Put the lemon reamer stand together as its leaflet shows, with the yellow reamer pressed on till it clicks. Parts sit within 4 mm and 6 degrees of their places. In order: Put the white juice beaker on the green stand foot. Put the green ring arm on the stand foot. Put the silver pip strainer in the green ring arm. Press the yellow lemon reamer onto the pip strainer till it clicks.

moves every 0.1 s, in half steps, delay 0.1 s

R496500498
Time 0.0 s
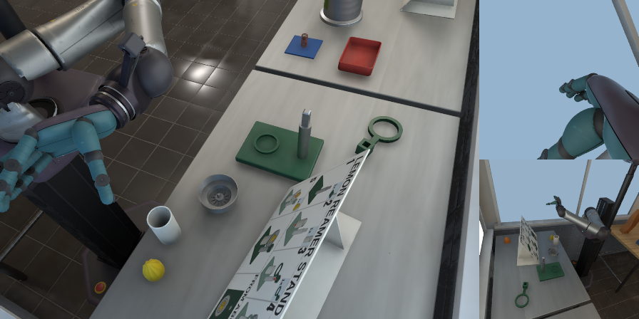C554 R436581300510523403408465482096t515488623i521606624m504606625r487607622l472604602e434594439

B500503500
B502512500
B504524500
B505535500
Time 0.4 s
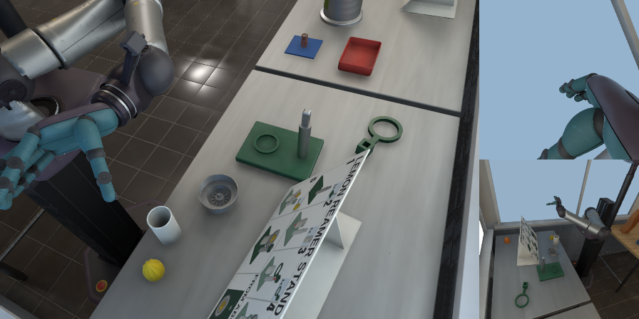C554 R439581304510523403408465482096t515488623i521606624m504606625r487607622l472604602e436594444

R502498506 B506544501
B507551501
B508556500
B509559500
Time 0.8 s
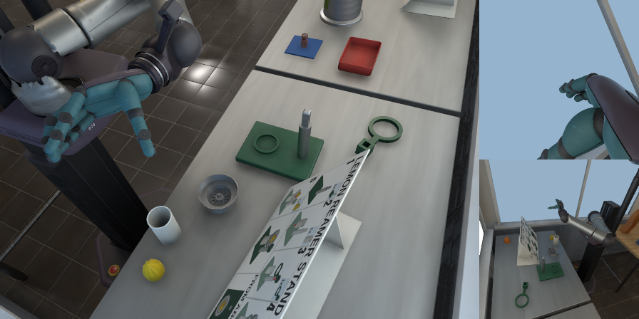C554 R450581323510523403408464482096t515488623i521606624m504606625r487607622l472604602e447594463

B509560501
B508558501
B507553500
B506546500
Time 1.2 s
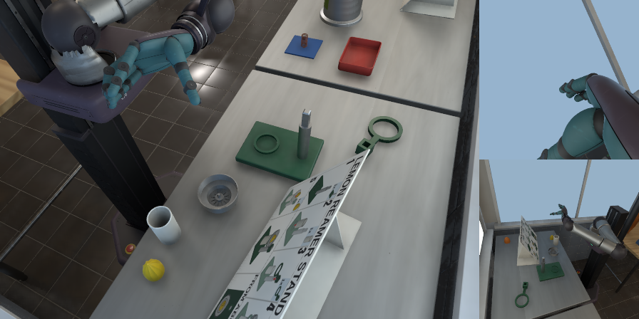C554 R464581346510523403408464482096t515488623i521606624m504606625r487607622l472604602e461594485

B506537500
B504527500
B502517500
hold
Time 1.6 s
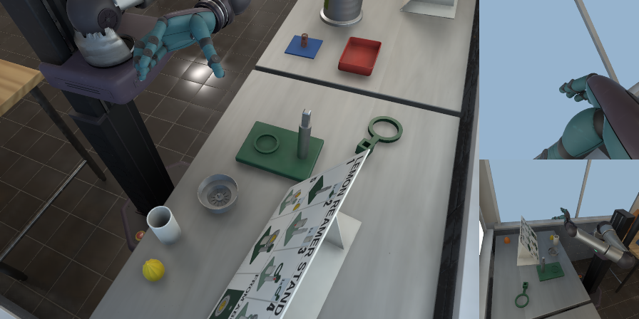C554 R471581357510523403408464482096t515488623i521606624m504606625r487607622l472604602e468593496

hold
hold
hold
hold
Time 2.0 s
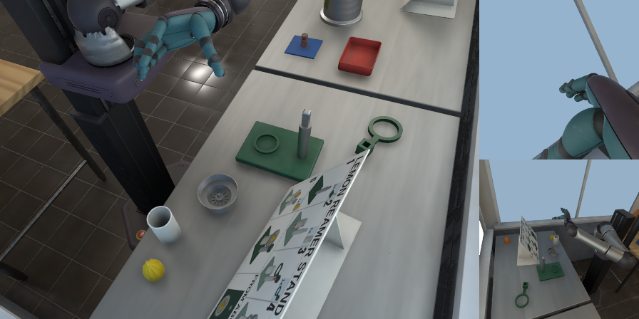C554 R470581356510523403408464482096t515488623i521606624m504606625r487607622l472604602e467594496

hold
hold
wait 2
Rr500497501
Ri501500500m501500500r500476499l501488505
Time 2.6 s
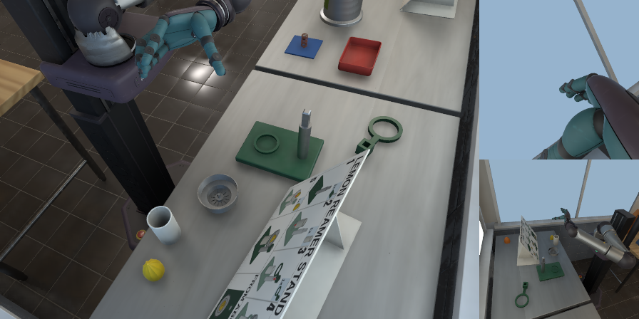C554 R470581357510523403408464482096t515488623i521606624m504606625r487607622l472604602e467594496

Ri502500500m502500500r501442481l504457504
Ri502500500r502441455l507438480
Rr502464451l505452456
Rr501490469l502480458
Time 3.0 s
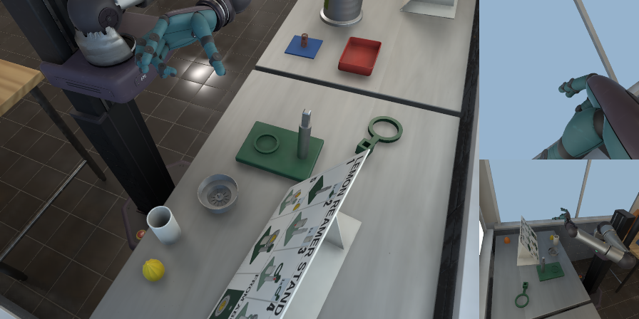C554 R470581357510523403408464482096t515488623i523605624m506606625r489543589l478547595e467594496

Rl500499477
Rl501500495
R492508498504500498500t500505501i500494501m500495500r501501495l501500497
R474538495512502496500
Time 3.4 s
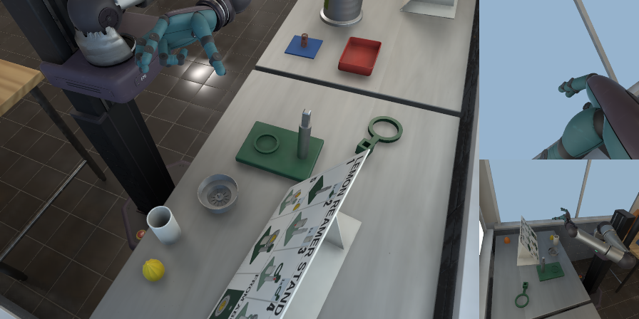C554 R470581357510523403408464482096t515488623i523605624m506606625r490539570l479538562e467593496

R456570491522504493500t500505501m500495500r500501497l500501498
R438594490530504491500t500505501i500498500m500499500
R432608488536504489500t500501500i501500500m500498500
R428612488538504487500
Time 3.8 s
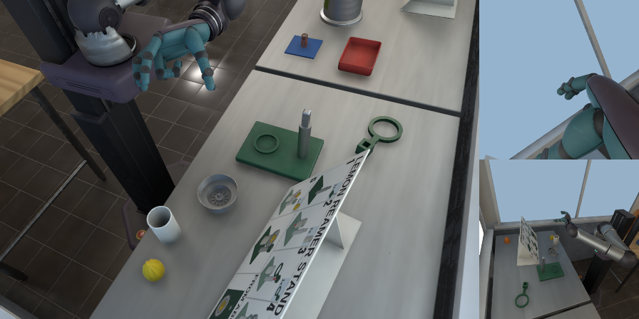C554 R464593356509534407407470480090t515495625i523599625m506601625r490540566l478539560e467587496

R428616488538504489500t500499500e511422474
R428616488538502489500
R428616488538502491500
R428614488538500491500
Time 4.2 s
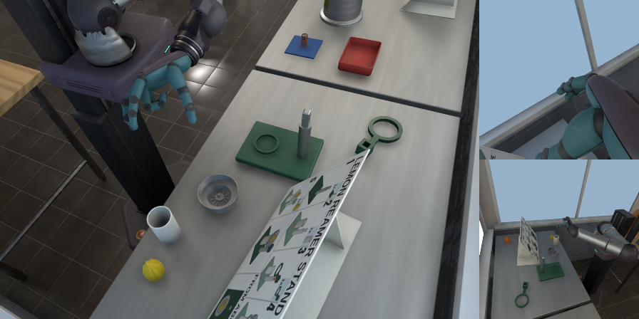C554 R452613354511553416405481476091t515494624i524600625m506600625r490540566l478539560e470575490

R428614486538500491500
R428614486540498491500
R430612488538498491500
R436600490536496491500
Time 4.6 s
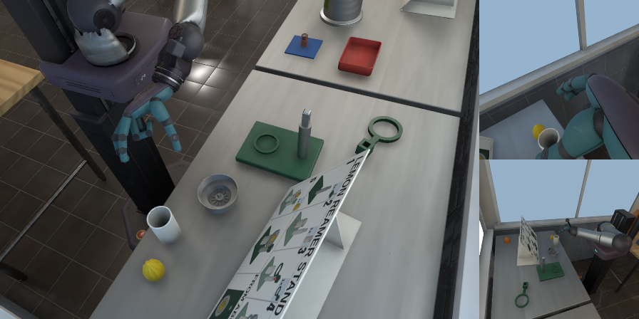C554 R441633352514569429404492473090t515494625i524600625m506600625r490540566l478539560e478562472

R448580491530496491500
R466550495
hold
R492508500504500500500
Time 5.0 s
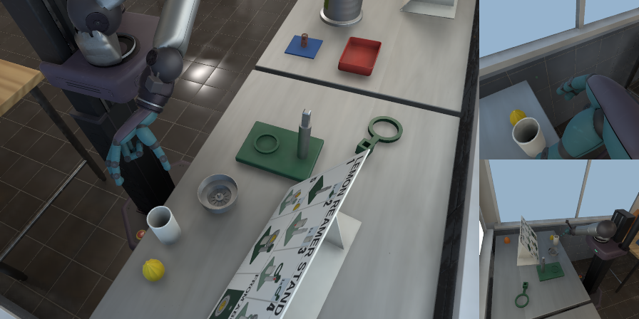C554 R433646351518578440404500471090t515494625i524600625m506600625r490540566l478539560e482555454

hold
hold
hold
R498498498
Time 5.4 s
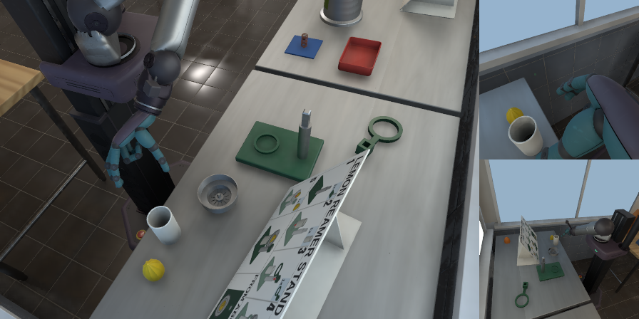C554 R433647352518579441404500471090t515494625i524600625m506600625r490540566l478539560e482554454

R500506492t500508500i500495500m501492500
R507530476t500510500m501490500
R515554458t500503500i500495500m500495500
R519570447t500503500i500495500m500497500
R520574445t500499500i500499500m500499500
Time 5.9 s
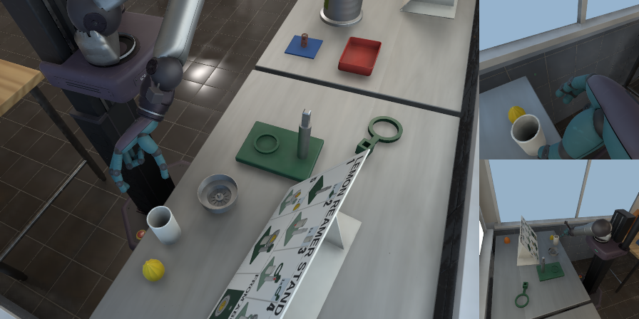C554 R434652347518578441404500471076t515501625i524594625m506591625r490540566l478539560e487561446

R517568450t500510501i499497501m500495500r500500499l501500499
R513564454t500501500i500499500m500499500r501500500l501500500
R511560456t500509500i500494500m500495500r500500499l500500499
R509552462t500495499i500501499m500501500
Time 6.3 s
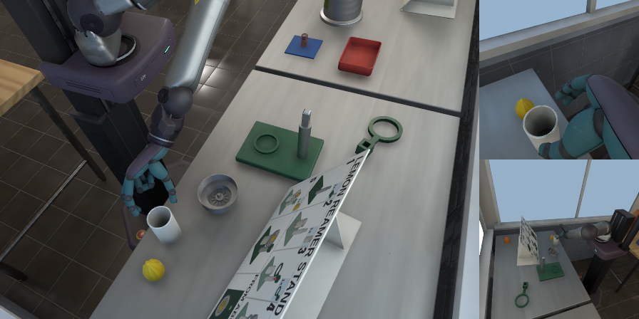C554 R438664339518578441404500471068t515506625i524590626m506588625r490540566l479539559e492572436

R505534474t500497499i500500499r500500501l500500501
R502516488i500501500r500500501l500500501
hold
hold
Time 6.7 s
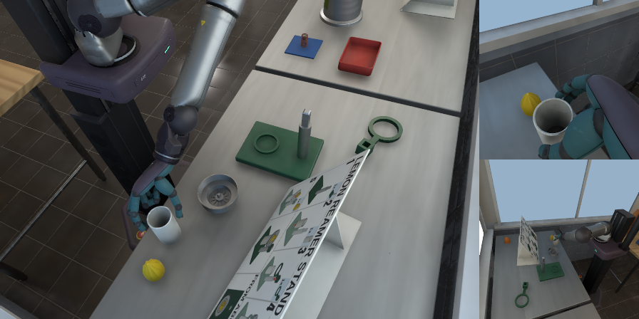C554 R439669335518579441404500471070t515504624i524590625m506589625r490540566l478539560e493576433

hold
hold
hold
R498498498
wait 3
Rt500506500i500495500m500495500
R496500498
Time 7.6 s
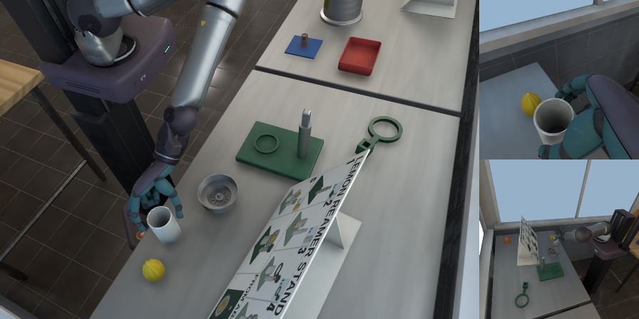C554 R439669335518579441404500471068t515505624i524588625m506588625r490540566l478539560e493575432

Rt500506500i500495500m500495500
Rt500505500i500495500m500495500
Rt500505500i500495500m500495500
Ri500495500m500495500
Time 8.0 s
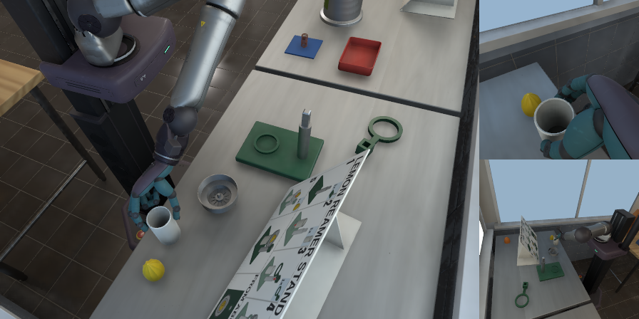C554 R439669334518579441404500471054t515512624i524581625m506581625r490540566l478539560e493575432

Rt500499500i500495500m500498500
Rt500501500i500499500
Rt501517498i499494499m500493498r500500498l501500498
Rt502531494i499488498m499487496r500500497
Rt503538490i498482497m499482495r500500497l501500497
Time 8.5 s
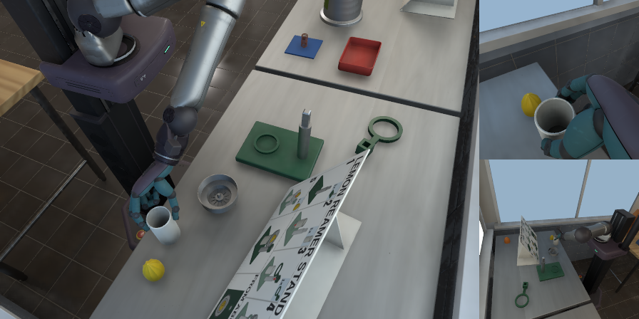C554 R439669334518579441404500471050t516514624i524579625m506579625r490540564l479539558e493575432

Rr500500497
R498492500t502537489i498480496m500480494r500500497l501500497
R498472500500496500500r500500497
R504450506500490500500i499480496r500500497l500500498
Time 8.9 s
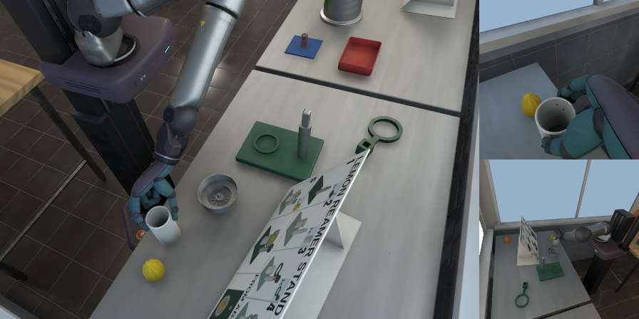C554 R439668334518579441405500470048t515515624i523578625m506579625r490540561l479539555e493574432

R525432525500480500500r500500497l500500498
R549426549500472500500
R568432568500464500500r500501498l500501498
R578442580500462500500
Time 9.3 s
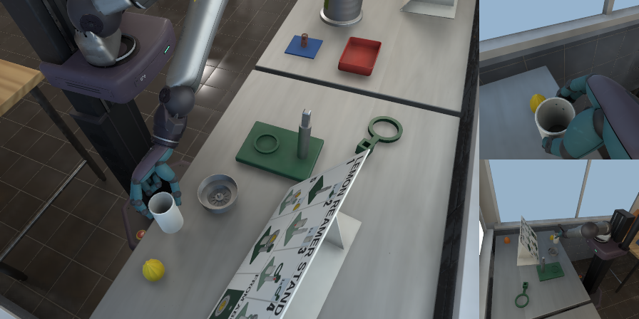C554 R446656341526579444410500457048t515515624i524578625m506579625r491540558l479540553e488562444

R584456586500462498500
R589466592500462498500t503537489r499501499l500501499
R589476594500466500500
R591482595500468500500
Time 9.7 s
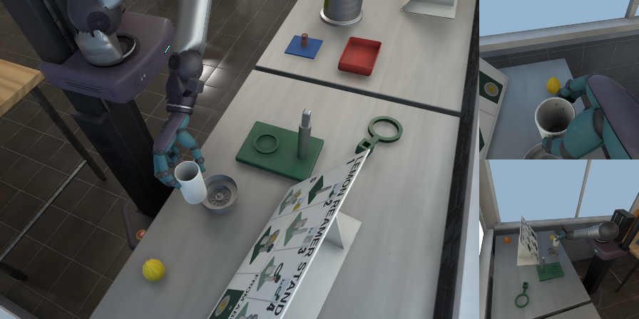C554 R461650356538579451421500439048t515515624i524578625m506579625r490541557l478541551e478556467

R591488595500470500500t504537489r500502499l500501499
R591492595500470498500e417504606
R591498595500470498500e421504590
R591502595500468500500
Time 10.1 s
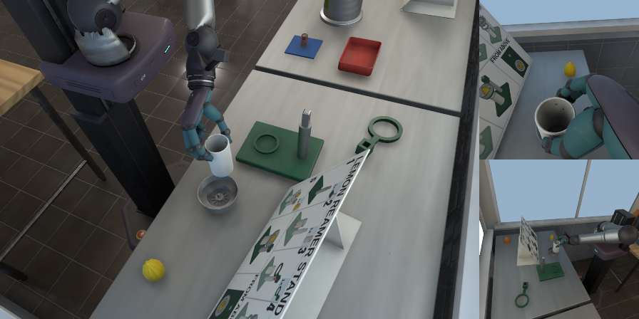C554 R477648372546579458433500426048t515515624i524578625m506579625r490543556l478542551e465557486

R591510593500464500500
R589516592500460500500
R585526588500460500500
R574534578500464500500
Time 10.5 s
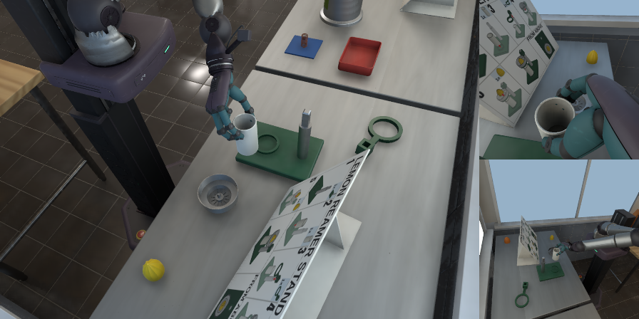C554 R493651388553579469450500413048t515515624i524578625m506579625r490543556l478542550e455559496

R556546558502474498500
R535550537502484498500
R517536518
hold
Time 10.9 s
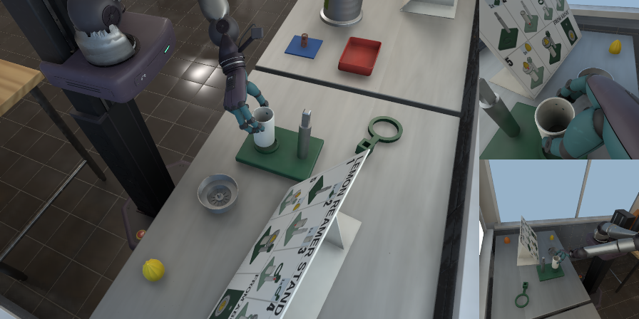C554 R501658396557578476460500408048t515515624i524578625m506579625r490543556l478542550e454566500

hold
R498500500
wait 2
R500502500500500502500
R500506500
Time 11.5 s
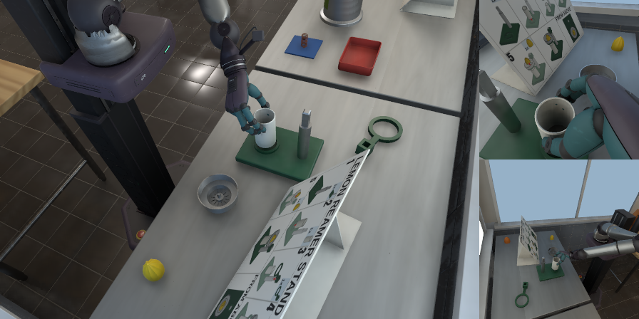C554 R501659397557578476461500408048t515515624i524578625m506579625r490543556l478542550e454566500

R500510498502500502500
R500512498
R500514498
R498516500
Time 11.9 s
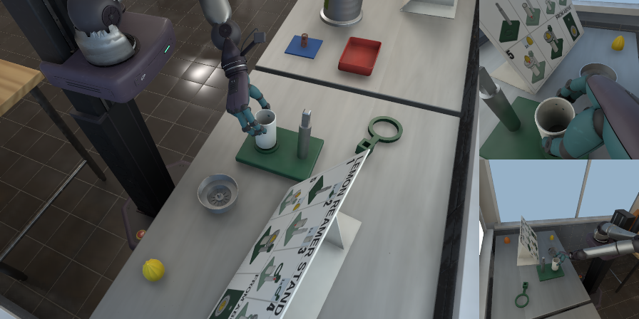C554 R502661397556579477461501408048t515515624i524578625m506579625r490543556l478542550e456567499

R498516500500506500500
R498514500500516500500
R500510502500524500500
R498508502500528500500
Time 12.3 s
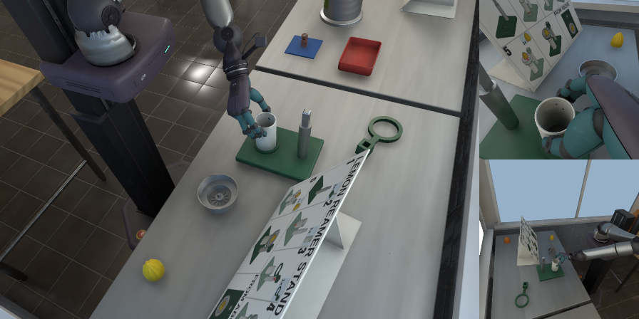C554 R502663397555579474456501410048t516515624i524578625m507579625r490543556l478542550e456571500

R500504500500524500500
R498502500
hold
hold
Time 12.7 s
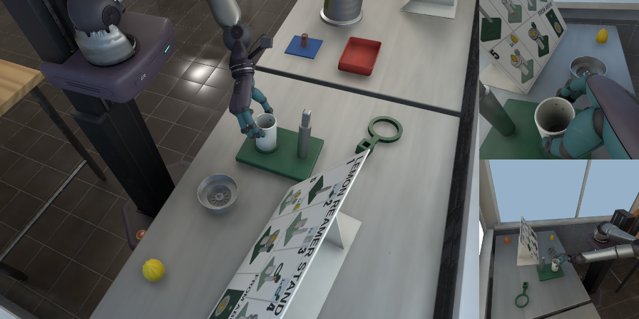C554 R502664397552579467446501416048t516515624i524578625m507579625r490543556l478542550e456573501

hold
R498498498t503534491i497482496m499482496
R498496498t501516498i499492499m500492499
R498494498t500499500i500501500m500501500
R498488498t500498500i501502500m500502500
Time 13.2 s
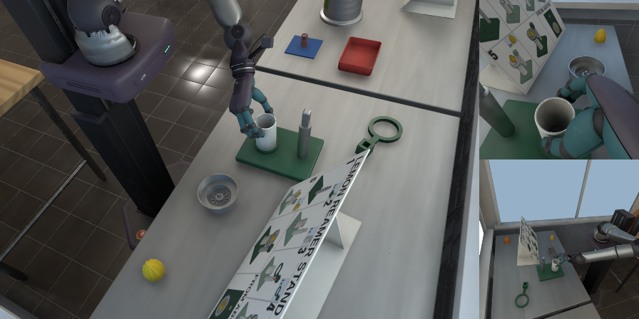C554 R502664397551579467446500416051t516514625i524579625m507579625r490543556l478542550e456572501

R498468498t500496500i500504500m500504500e490466494
R504446502t500488500i500512500m500513500r500499502l500499501e480452495
R530434513500502498500t500486500i499513500m500514500r500498506l501498505
R561436528500504498500t500491500i499508500m500507500r500499505l500498504
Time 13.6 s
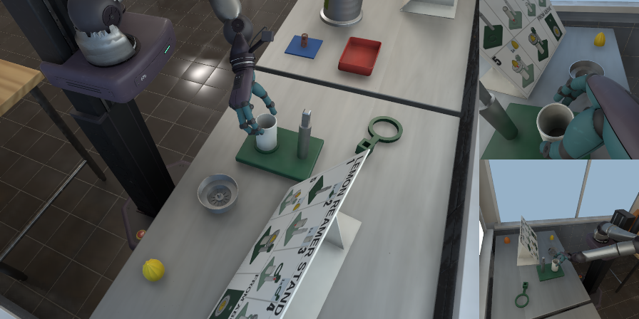C554 R503657397551579467445501416073t515503625i524590626m507592626r490542558l478541552e453566500

R593456541498508498500t500498500r500499503l501499506
R613478545498512496500r500500502
R625500540496516496500r500500502l501499504
R629516530496518494500t500501500r500500502l500500502
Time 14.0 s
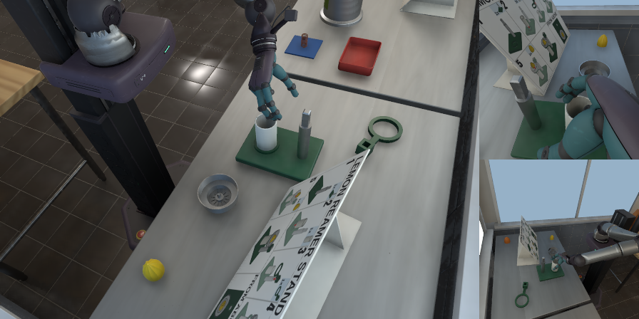C554 R521652404550578463440501420077t515500625i524592626m507593626r490541563l479539558e455569500

R628532514496518494500r500500502l500500501
R626544496496516494500r500500502
R621554479496514496500
R615558467498512496500r500499501
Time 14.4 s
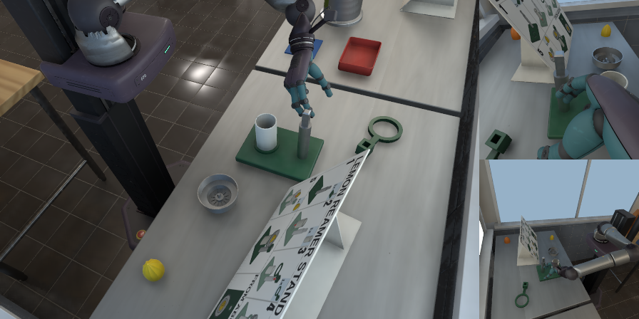C554 R542658405548575455432500426076t515501625i524592626m507592626r490541565l479539559e468584494

R601556463498510496500r500499501
R581550466498508496500
R551532477
hold
